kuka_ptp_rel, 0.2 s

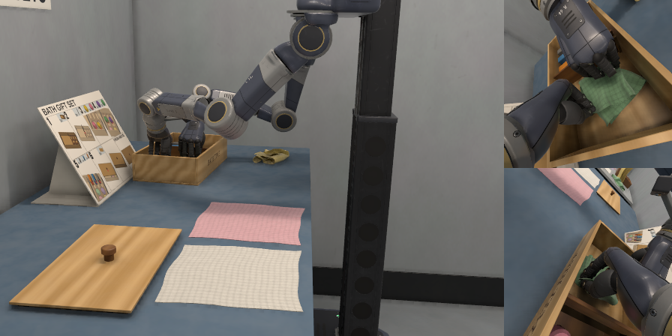R joints 35 23 -45 83 52 -89 -72, 440 -108 39, 0 0 -100, 8 100 0, 0, tips 15 37 124, 22 51 126, 6 52 126, -13 47 122, -28 49 109. L joints -1 48 -43 50 57 -71 -62, 536 -44 41, 4 9 -100, -1 100 9, 0, tips 13 -46 124, 22 -49 125, 4 -48 124, -12 -47 122, -27 -49 109. Torso joints 636. Base. Camera 101 1585 475, 9 -96 -26, -100 -9 2

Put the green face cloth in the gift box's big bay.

L: PTP_REL {A1 0.74, A2 -0.84, A3 -1.41, A4 3.56, A5 -4.32, A6 -1.09, A7 7.45}
